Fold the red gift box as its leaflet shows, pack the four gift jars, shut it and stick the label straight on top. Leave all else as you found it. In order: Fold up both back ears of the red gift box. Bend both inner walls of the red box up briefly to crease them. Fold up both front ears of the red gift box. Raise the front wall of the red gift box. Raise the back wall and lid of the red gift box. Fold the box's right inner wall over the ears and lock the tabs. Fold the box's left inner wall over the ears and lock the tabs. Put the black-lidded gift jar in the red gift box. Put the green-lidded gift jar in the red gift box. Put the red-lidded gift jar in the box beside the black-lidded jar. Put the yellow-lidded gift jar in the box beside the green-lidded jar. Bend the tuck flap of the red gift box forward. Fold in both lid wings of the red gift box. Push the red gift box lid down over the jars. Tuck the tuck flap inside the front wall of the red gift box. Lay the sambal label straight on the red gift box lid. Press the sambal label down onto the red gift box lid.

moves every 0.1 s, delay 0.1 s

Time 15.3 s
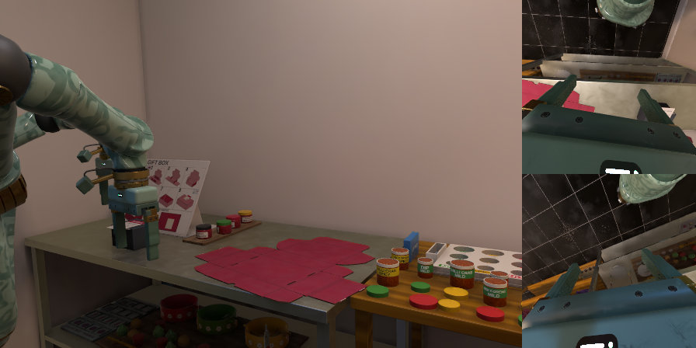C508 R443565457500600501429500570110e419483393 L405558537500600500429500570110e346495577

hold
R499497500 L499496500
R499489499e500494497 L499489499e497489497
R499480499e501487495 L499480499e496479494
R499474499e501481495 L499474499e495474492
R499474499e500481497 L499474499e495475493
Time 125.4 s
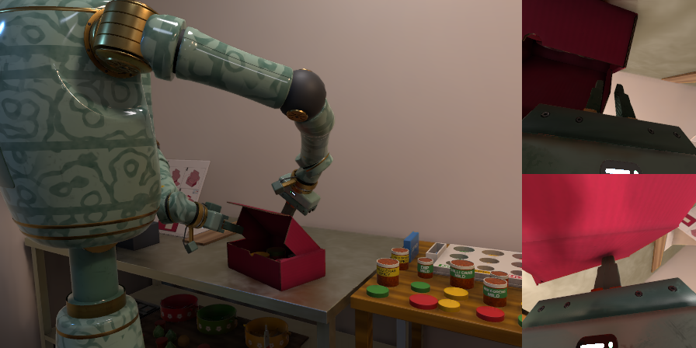C508 R517574540465584542429447546000e523492455 L485580551571543555439500579022e415521576

L485491489e483511501
L478488487498500501500e480511502
L474491497488499504500e479499518
L474494510477499508500e479482537
L477495518471501514500e482465550
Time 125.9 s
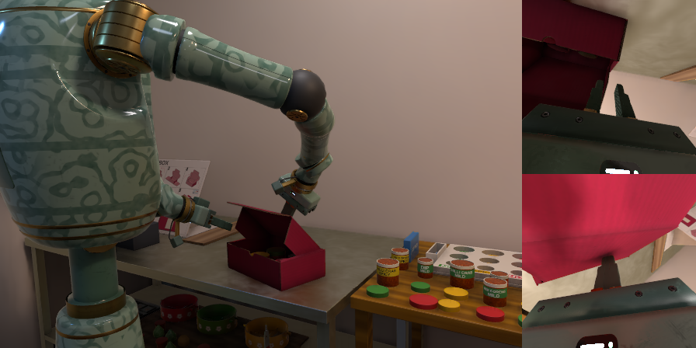C508 R517574540465584542429447546000e523492455 L476576547571548552440502580022e407524580

L481492516470503520478e486454551
L486488501472506524500e497454539
L491485484474507526500e510459524
L498485466478507526500e528468506
L507486454481507525500
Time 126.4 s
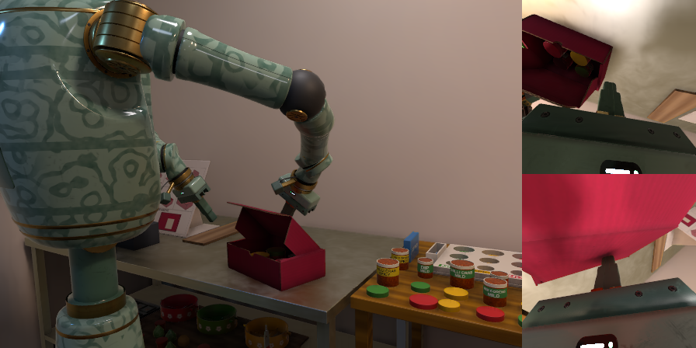C508 R517574540465584542429447546000e523492455 L467571550548586514440521577000e402504600

L518487448487505519500
L527487448493503512500
L531490452
L529494458499500502500
L518497475
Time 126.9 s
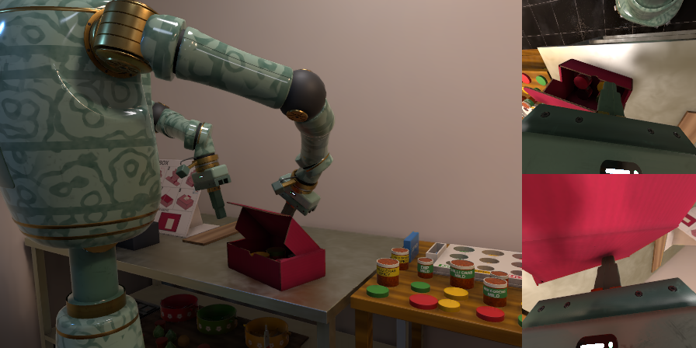C508 R517574540465584542429447546000e523492455 L478566526523597493440519578000e425498589

L506498491
hold
hold
hold
hold
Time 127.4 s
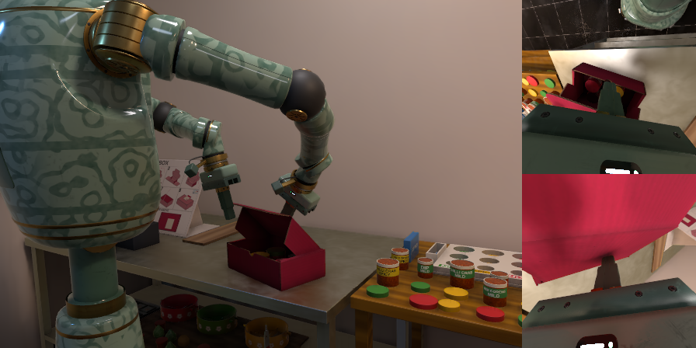C508 R517574540465584542429447546000e523492455 L482565520522597493440520577000e431498583

R496504496499501500500 L509502505
R492507495499503500500 L516504510
R492509495 L511509507
R495508495 L501515500
R495509494 L501523500
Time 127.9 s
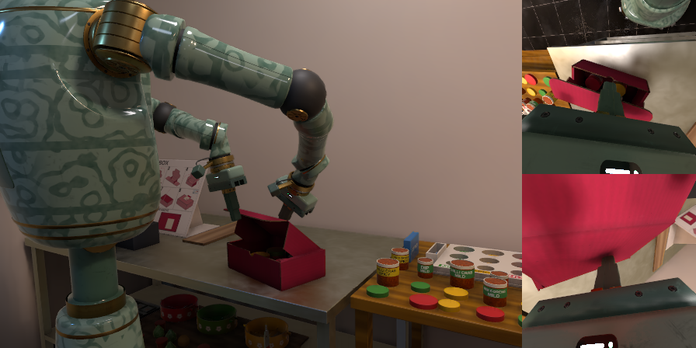C508 R515575540467584544430447548000e523492454 L486567522522597492440520577000e431499582

R496508495 L505529503501500499500
L511531508
R497507496 L515529512
R496508496 L517524513
R495509496 L517518513
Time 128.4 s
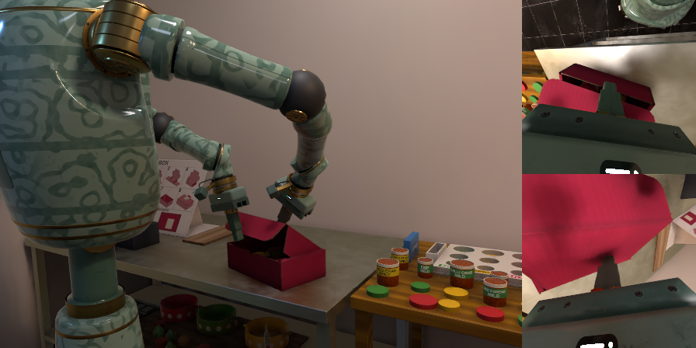C508 R515576539467584544430447548000e523492454 L487581523522597492440520578000e429507578

R494510495 L514511511
R494511494 L511505508
R494512494 L506501504
R495511496 L502499501
R496508497 L499499500
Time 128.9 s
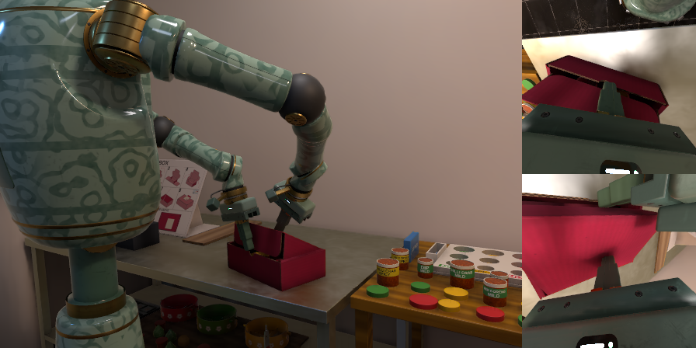C508 R514579538467584543430447548000e523494454 L493587527522597493440519578000e429509576

R497507497 L497499499
L493499496e500498503
R498503498 L490498493
L492498494
hold
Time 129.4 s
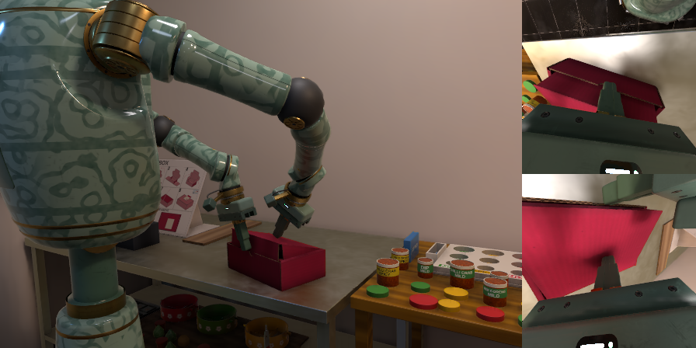C508 R513582537466584543430447548000e522496454 L491587525523597493440520578000e429508576

hold
hold
R498505498500501500500 L486496500502500497500
R497508497 L473494502505501494536
R496510496 L462498516512505494500
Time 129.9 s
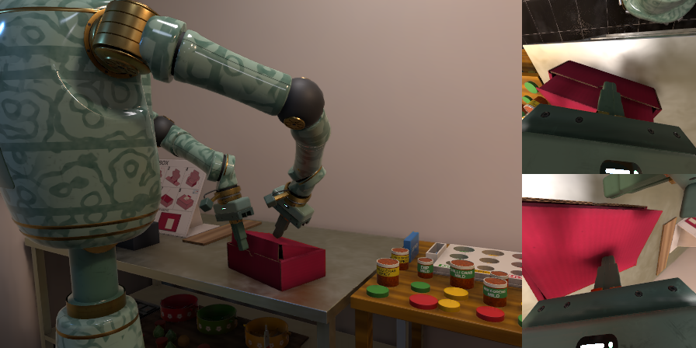C508 R513582537467584543430447549000e522496454 L488586525524597494440519578000e428509578

R496511496 L458504530518509496500
R497511496 L457506538521511498500e483496520
R498510497 L456506538522512499500e484497517
L456505537523512498500e482500515
L455505536523512498500e480504513
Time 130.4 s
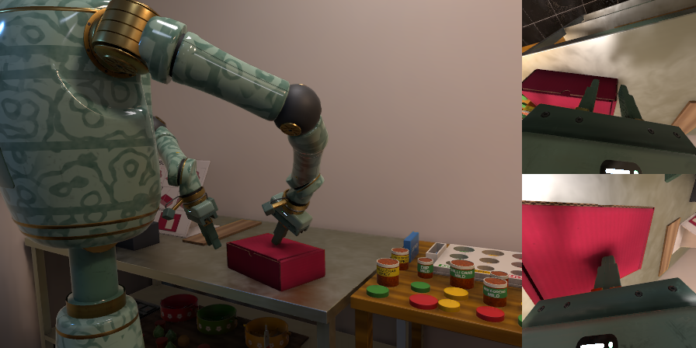C508 R512587537467584544431447549000e521499454 L467587538532593518454499589036e418508588

R499495498 L454505536523512498500e479505511
R499489499498501500500 L455504535523512498500e470512510
R502486502492504497500 L455503534523511498500e455520509
R503488504486506493500e508466528 L454503534523511498500e443523507
R504489506483508491500 L453502534524511498500e439519505
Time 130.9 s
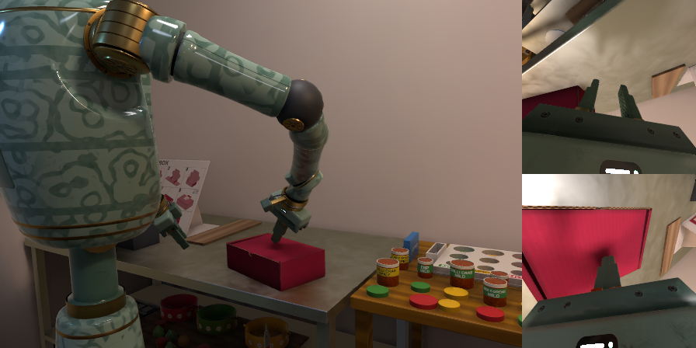C508 R512584536469586541431450553000e522495455 L444588556542579544473464589036e403513594

R505490505482509491500 L453502533524512498500e440513503
R506489504481509491500 L454501531524512498500e442508501
R507488504481508490500e491482534 L454500529523511498500e446503500
R506488504482508490500e489490530 L454500528523511497500e449500498
R505489504483508491500e488496527 L454500528523512497500e452497496
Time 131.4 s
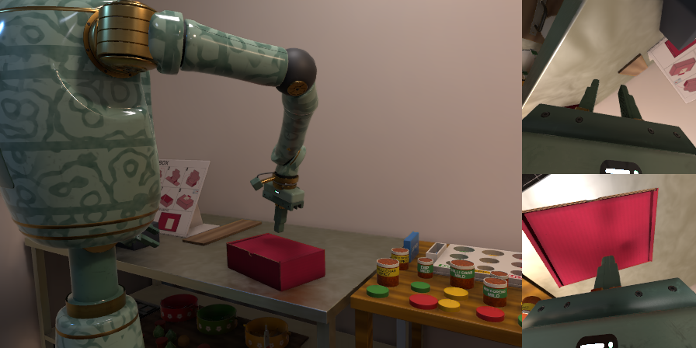C508 R515578539490598515435482574000e521479474 L419589572555555563489431571036e373518595

R503492503489505495500e491499518 L454499527523512498500e459496495
R501496501496502498500 L454498526524512498500e464496493
R500500499 L454498524523511498500e468497491
L454498524523511498500e473499489
L453499524523511498500e477502487
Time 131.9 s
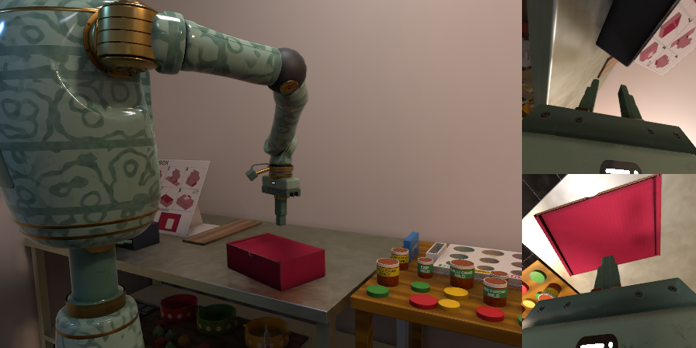C508 R517574541500600500440500580000e517478481 L395589585571526566498408538036e352517592

L454499523522511498500e480506484
L461499519519509499500
L469499515515507499500
L483499508509503499500
L494499502503501500500
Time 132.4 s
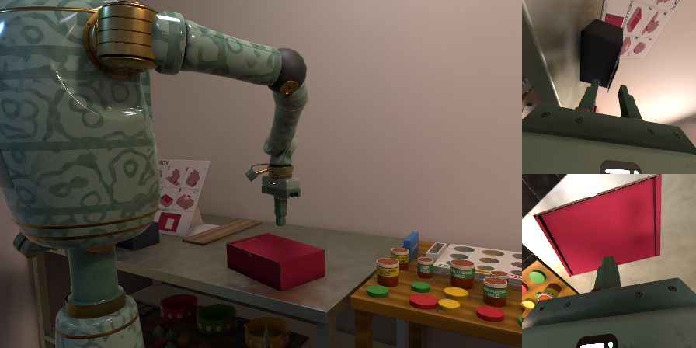C508 R517575541500600500440500580000e517478481 L373588595583502556500400503036e342519584

hold
hold
hold
L500500500
L507499504500499500494
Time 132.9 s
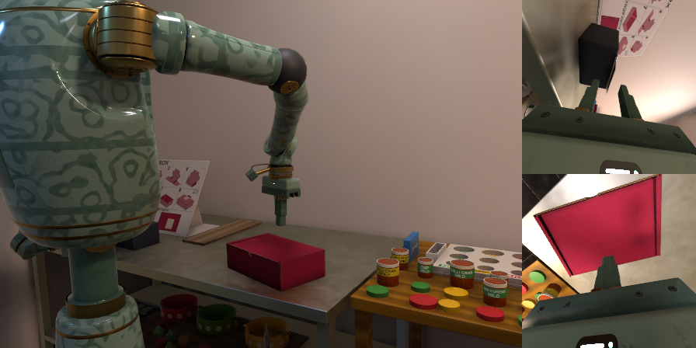C508 R517575541500600500440500580000e517478481 L372588596583500555500400501036e341519583

L519498512
L524498515500500500490
L520499513
L511500507
L504499502
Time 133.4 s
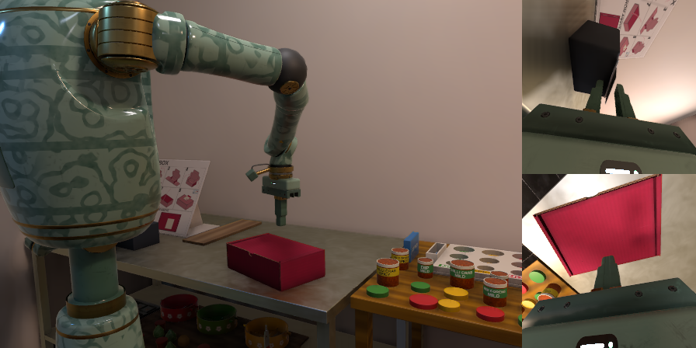C508 R517575541500600500440500580000e517478481 L380588601583500556500400501022e345518587

hold
hold
L500500500500500500478
hold
hold
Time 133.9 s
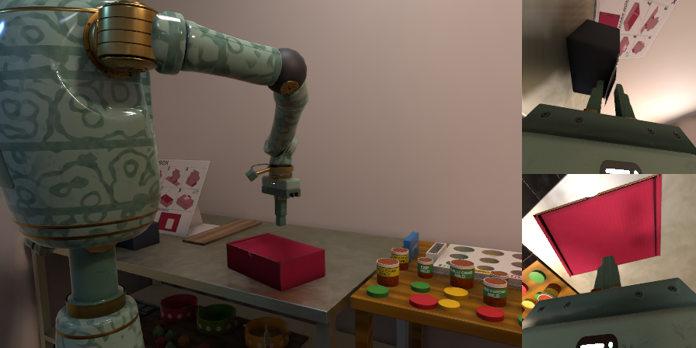C508 R517575541500600500440500580000e517478481 L381587602583500556500400500006e346518588

hold
hold
hold
L500490499
L504479496
L522477486
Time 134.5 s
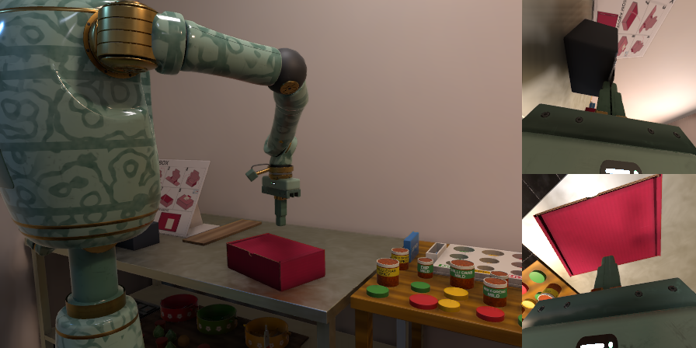C508 R517575541500600500440500580000e517478481 L381586602583500556500400500000e345516589

L540484474
L552491468500502500500
L554496466500504500500
L555499466500505499500
L554500466500505499500
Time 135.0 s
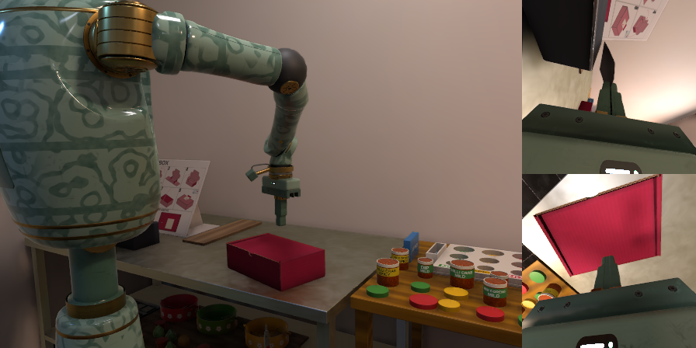C508 R517575541500600500440500580000e517478481 L401579590584501554500400501000e351514594

L554500465500505500500
L553500465500505500500
L554500465500505500500
L554500466500505500500e540514490
L553500466500505501500e542512488
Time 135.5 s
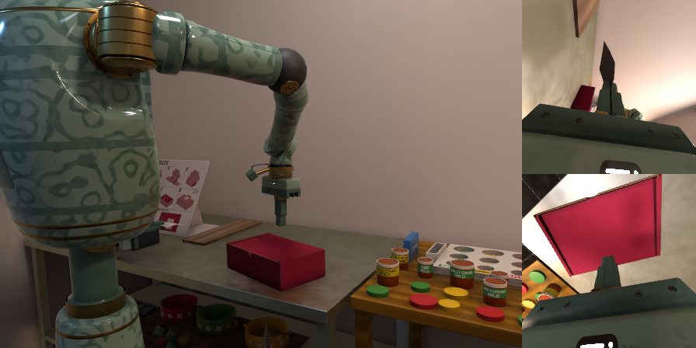C508 R517575541500600500440500580000e517478481 L429579573588500548499400500000e367523590

L553500466500505501500e541510486
L553500466500505500500e540509483
L553500466500505500500e540508480
L552499466500505500500e540506479
L553499466499505500500e540504476
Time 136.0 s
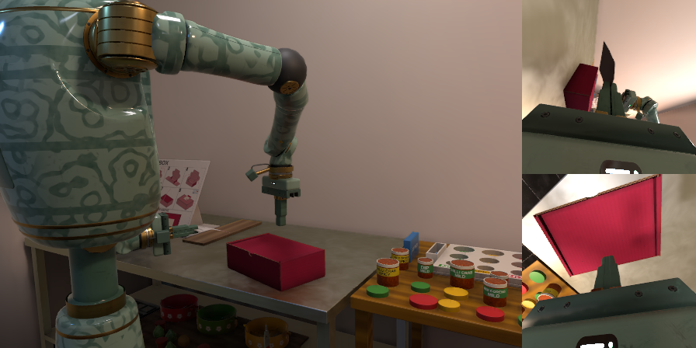C508 R517575541500600500440500580000e517478481 L457579556592500540500400500000e389529582

L553500466499505501500e539502474
L553500466500505501500e538500471
L552500466500504501500e537499467
L551500467500503501500e535498463
L544500471e528497465
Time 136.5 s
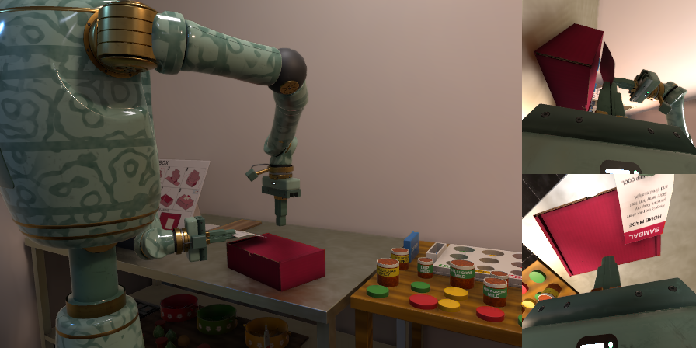C508 R517575541500600500440500580000e517478481 L486579539595500533499400500000e409530568

L535500478e521497469
L519500488e511498482
L506500496e504499494
hold
hold
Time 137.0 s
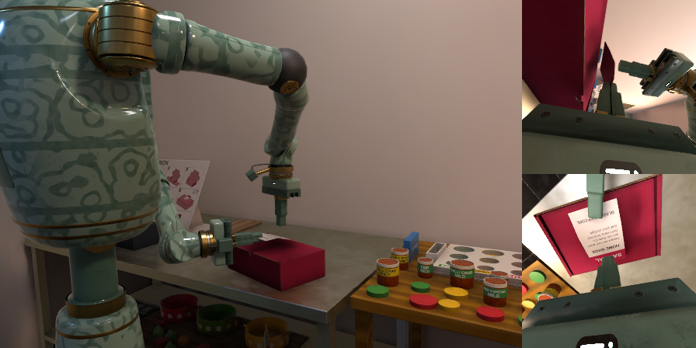C508 R517575540500600500440500580000e517478481 L501579530595500531500400500000e419529555

hold
hold
R503505501500499500500 L500505501
R505512503 L501510502
R504520503500499500500 L501511501
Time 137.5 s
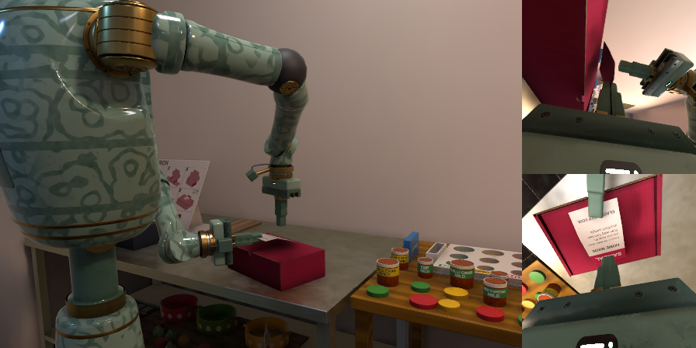C508 R517575541500600500439500579000e517479481 L501580530595500531500400500000e419529555

R501525501 L500509500
R499524500
R500520500
R500514500
R499509500 L500500500499500500512
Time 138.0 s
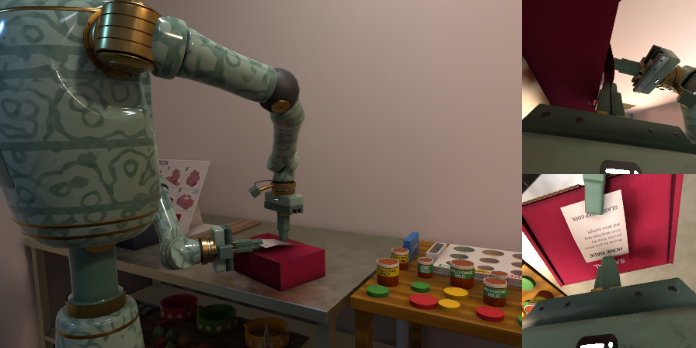C508 R518586541500600500438500579000e513488483 L501584530595500531500400500000e418530551

hold
hold
L500503500500500500500
hold
hold
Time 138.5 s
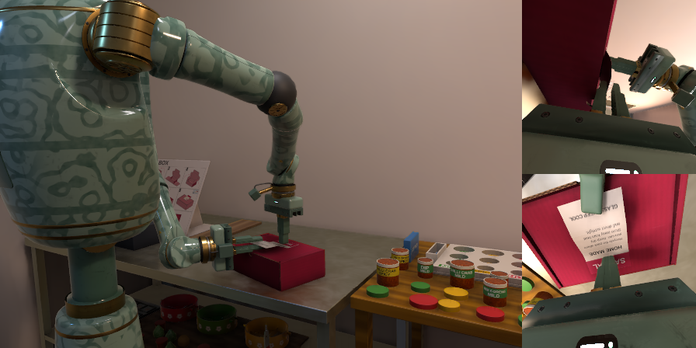C508 R518587542500600500439500579000e512489484 L501583530595500531500400500010e419530552

hold
hold
L498503500
L486502496
L472501494
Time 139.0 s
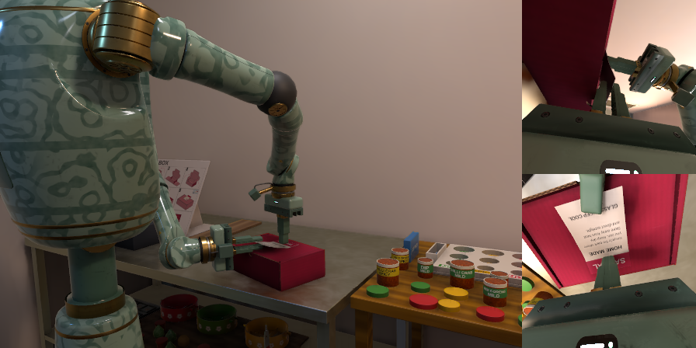C508 R518587542501600500439500579000e512489484 L501583530595500531500400500010e418530552

L464499501
R499505499 L465496511e483503527
R498498499 L471493520e485498531
R495491496 L476492524e485495532
R485490488 L479491524e486494528
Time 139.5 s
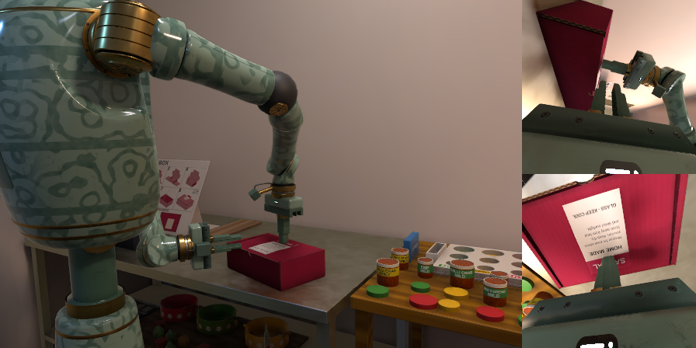C508 R518587541500600500438500579000e513489483 L486582532595501531500400501012e410532562

R476496481e510493486 L482492519e489495522
R480506485e505505489 L489495511
R491513493
R498511499
hold
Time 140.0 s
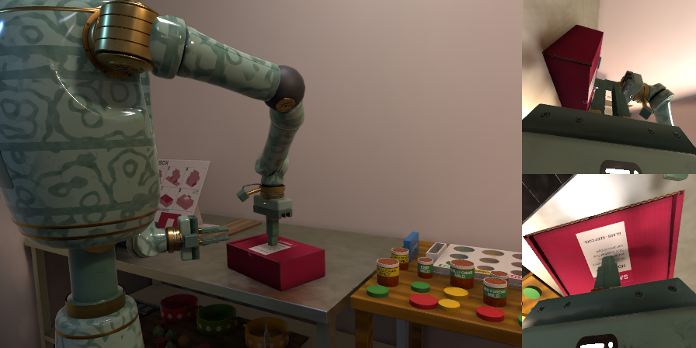C508 R511588536500600500438500579000e516488479 L478579540595500531500400501012e405530572

R498497499
R495489496
R486489489
R477496482
R480507485
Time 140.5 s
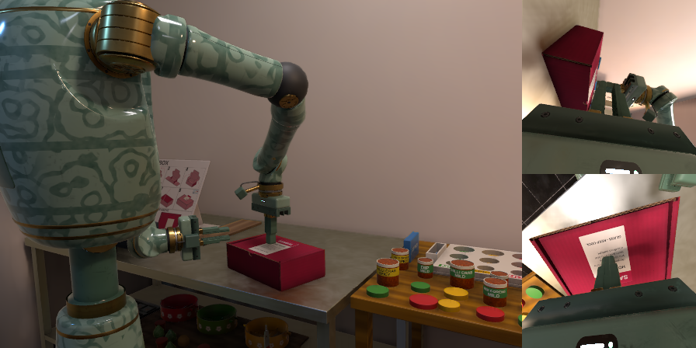C508 R508585534500600500438500579000e518485477 L479579540595500531500400501012e406530572

R491514493
R498512498
R500506500
hold
hold
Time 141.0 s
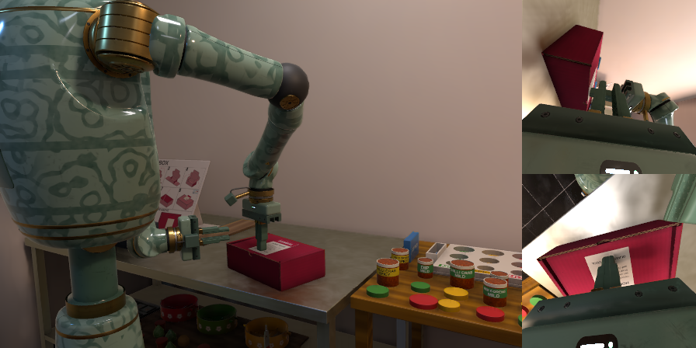C508 R503588530500600500438500579000e518486476 L479579540595500531500400500012e406530572

hold
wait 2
L501500501
L501501501
hold
hold
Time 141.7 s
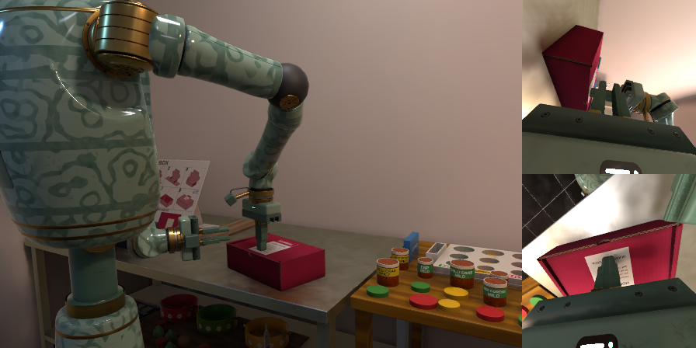C508 R503588530500600500438500579000e518486476 L479579540595500531500400500012e406530572

hold
R500489499 L498498501
R502474496 L495495501
R510462484 L490490502
R517462469 L486488502
R522467458 L486488501
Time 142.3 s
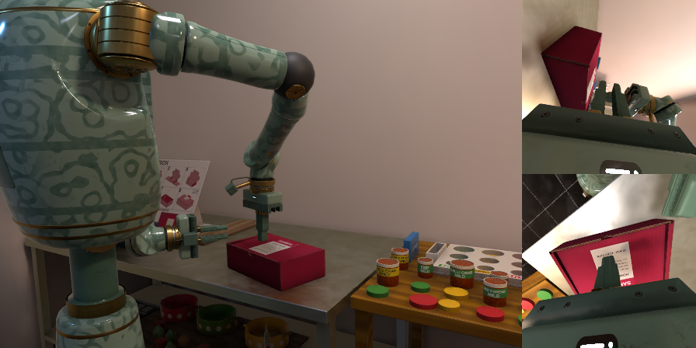C508 R505580527500600500439500579000e521479472 L477577541595500531500400501012e404529574

R525473454499500500540 L487489501500500500540
R522479460499500500540e509491451 L490491501500500500540
R517483469499500500540e505498457 L492493502500500499530
R510491481500500500520e502499475 L495496501
R504497493e501498490
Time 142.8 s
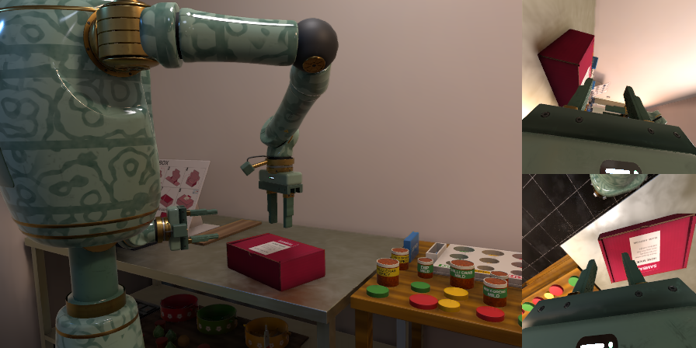C508 R516566507500600500439500579046e528471448 L471572541595500531500400501056e400527579

hold
hold
hold
hold
hold
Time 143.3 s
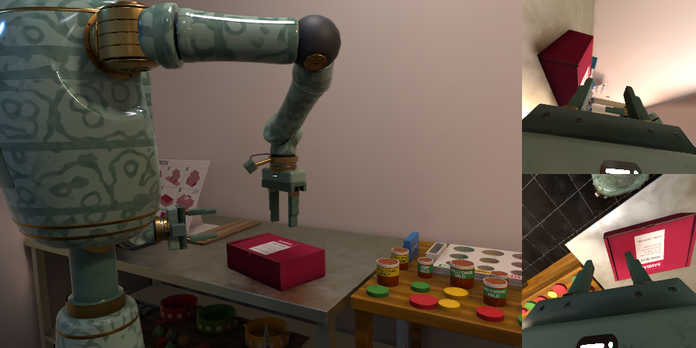C508 R517565506500600500439500579057e529470446 L470572542595500531500400501056e400528579

hold
L499500500
L499499499
L499499499
hold
hold
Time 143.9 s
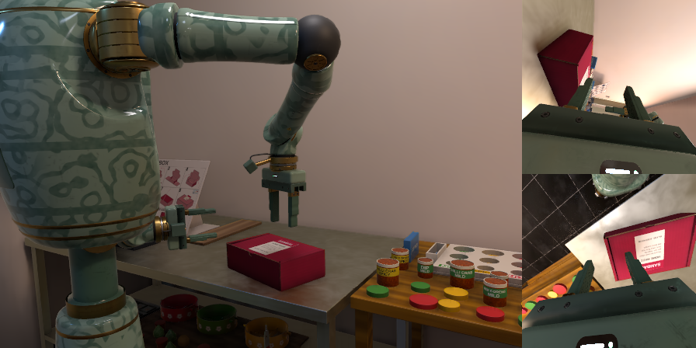C508 R517565506500600500439500579057e529470446 L470571541595500531500400501056e400528579

hold
hold
hold
hold
hold
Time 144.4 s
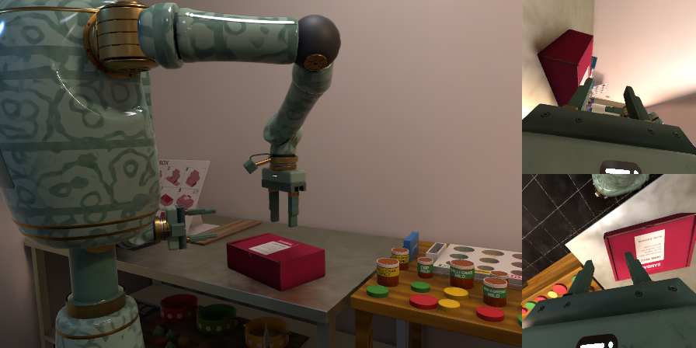C508 R517565506500600500439500579057e529470446 L470571541595500531500400501056e400528579

hold
hold
hold
hold
hold
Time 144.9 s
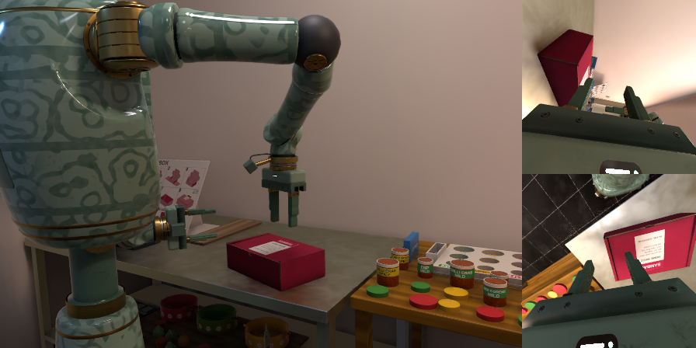C508 R517566506500600500439500579057e529470446 L470571541595500531500400501056e400528579

done
